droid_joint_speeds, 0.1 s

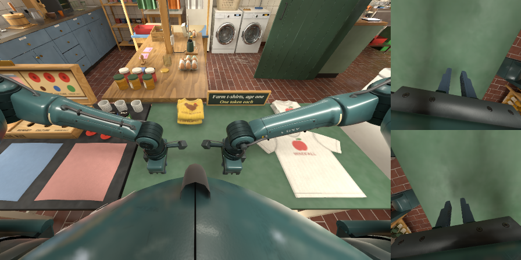R joints 90 36 -116 125 -106 68 3, 317 -115 69, 0 1 -100, 100 -1 -1, 22. L joints 91 35 -120 124 73 -66 3, 323 124 61, 1 1 -100, -100 -1 -1, 22. Torso joints 445. Base. Head 0 50. Camera 106 0 549, 64 0 -77, 0 -100 0

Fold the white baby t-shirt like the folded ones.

[0.00, 0.00, 0.00, 0.00, 0.00, 0.00, 0.00, 0.80, 0.00, 0.00, 0.00, 0.00, 0.00, 0.00, 0.00, 0.80, 0.000, -0.015, -0.082, 0.00, 0.00, 0.00]
